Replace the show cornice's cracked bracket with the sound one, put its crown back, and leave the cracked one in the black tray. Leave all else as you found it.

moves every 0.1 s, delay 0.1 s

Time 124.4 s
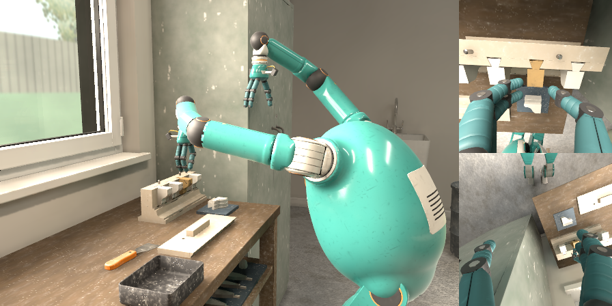C508 R530513655500600500437500422126t500425646i512574647m488574647e591489679 L460571638500600500537500593039t500529645i512473646m488472647e479532569

hold
L500508500
L499516499
L499520499500501501500
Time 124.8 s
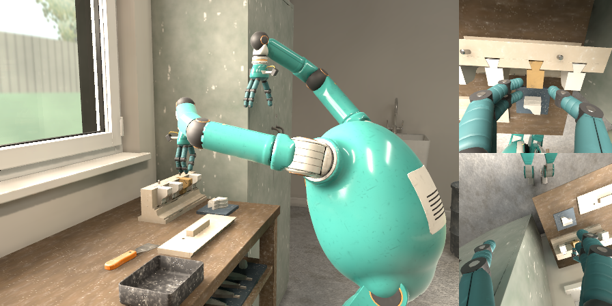C508 R530513655500600500437500422126t500425646i512574647m488574647e591489679 L460573638500600500537500593039t500529645i512473646m488472647e478532569

L499521500
L500519500
L500515500
L500509499
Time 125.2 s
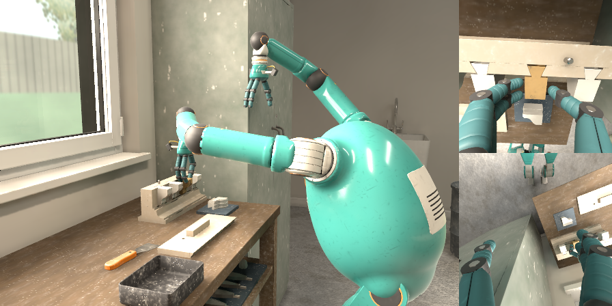C508 R530513655500600500437500422126t500425646i512574647m488574647e591490679 L459582638499600500537500593039t500529645i512473646m488472647e477537567

hold
L500500500
hold
Lt500496500i500504500m500504500
Li500505500m500505500
Lt500496500m500505500
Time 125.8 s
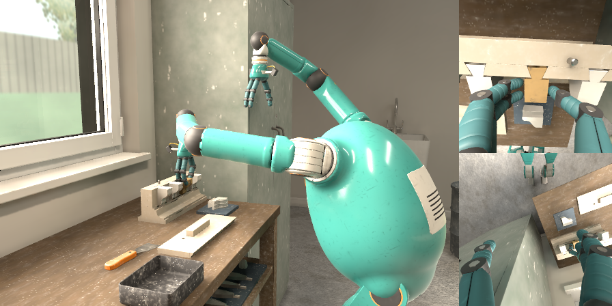C508 R530513655500600500437500422126t500425646i512574647m488574647e591489679 L459583638499600500537500593038t500528645i512473646m488473646e477538567

Lt500499500i500505500m500505500
Lt500501500i500500501m500501500
Lt500492498i500505498m500505498
Lt500483494i500511496m500511496
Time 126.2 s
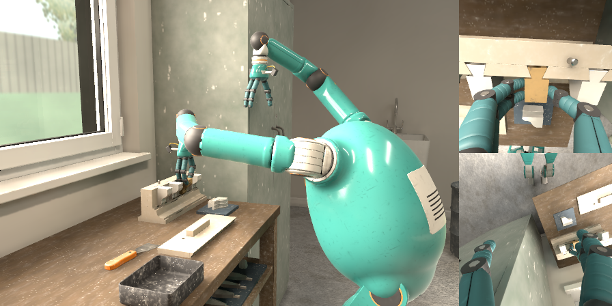C508 R530513655500600500437500422126t500425646i512574647m488574647e591489679 L459583638499600500537500593032t500526645i512477647m488477647e477538567

Lt500478492i500516494m500516495
L500498500
L500490500i500516495m500516495
L500481500
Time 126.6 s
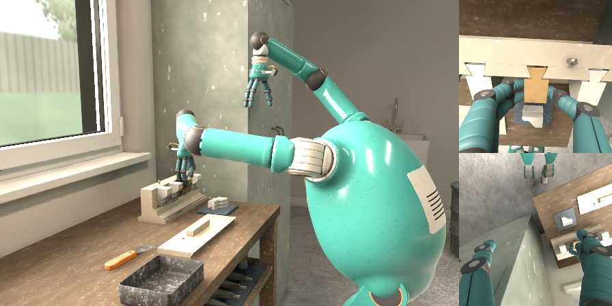C508 R530513655500600500437500422126t500425646i512574647m488574647e591490679 L459583638499600500537500593028t500524645i512478646m488478646e477538567

L500473500
L500469500
L500468500
L500470497500498500500e505479501
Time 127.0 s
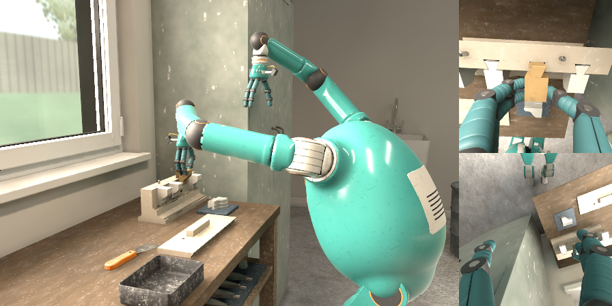C508 R530513655500600500437500422126t500425646i512574647m488574647e591489679 L459572638499600500537500593028t500524645i512478646m488478646e478533568

L501476481499494503500e500477481
Re500500500 L502484462498490505500e496477460
L502496447497487506500e494484447
L502503440496485507500
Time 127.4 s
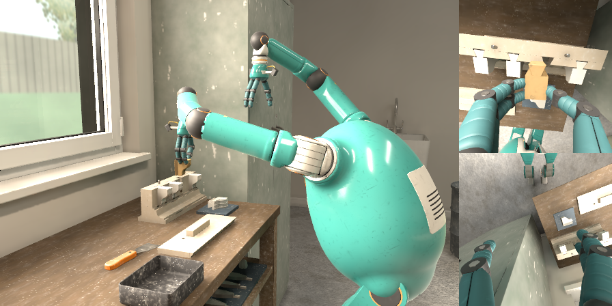C508 R530513655500600499437500422126t500425646i512574647m488574647e591489679 L460562630495600499529503596028t500524645i512478646m488478646e478523560

L502506438496484508500
L503507438496483508500
L503507438496483508500
L502507438496484507500
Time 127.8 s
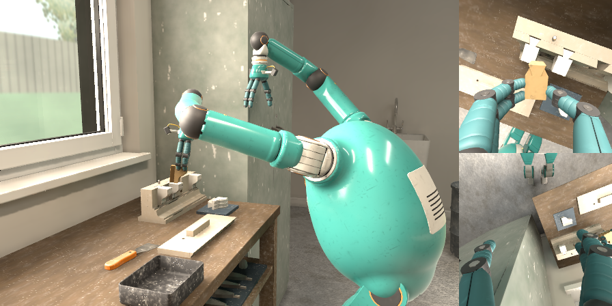C508 R530513655500600499437500422126t500425646i512574647m488574647e591489679 L460564603484598491505510599028t500524645i512478646m488478646e477521535

L502507438496484507500
L502507439496484508500
L503508439496484508500
L502508439496483507500
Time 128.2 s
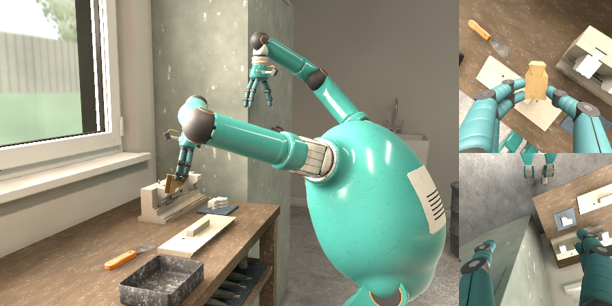C508 R530513655500600499437500422126t500425646i512574647m488574647e591489679 L460568575476595481479514597028t500524645i512478646m488478646e482522512

L502508439496483507500
L502509439496484508500
L502510439496484508500
L502510439496484508500
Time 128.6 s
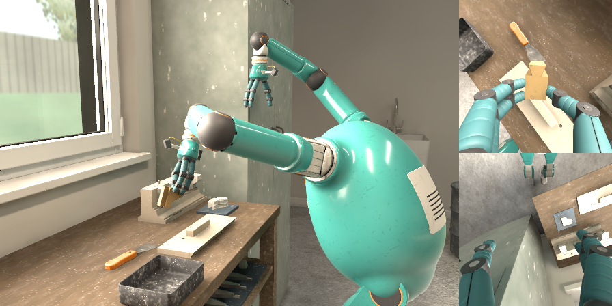C508 R530513655500600499437500422126t500425646i512574647m488574647e591489679 L461572547471591470453514587028t500524645i512478646m488478646e494524492

L502511439496484508500
L502511439496484508500e539502471
L502511440496484507500e538502475
L502511440496484508500e538500480
